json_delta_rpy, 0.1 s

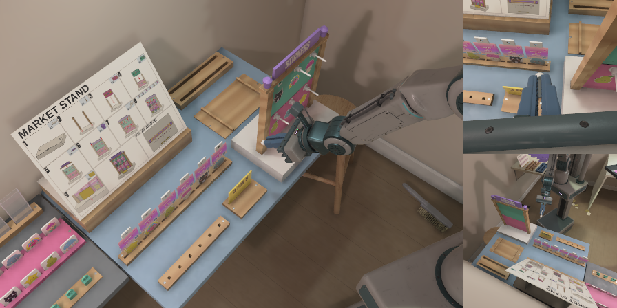R 551 266 241, 62 43 -66, 59 -81 4, 4. Base. Camera -56 643 1218, 52 -23 -83, -40 -92 1

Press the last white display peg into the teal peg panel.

{"arm": {"position": {"x": 8.6, "y": -11.7, "z": 5.4}, "rotation": {"roll": 2.2, "pitch": -3.3, "yaw": -0.7}, "grip": 0.00}}
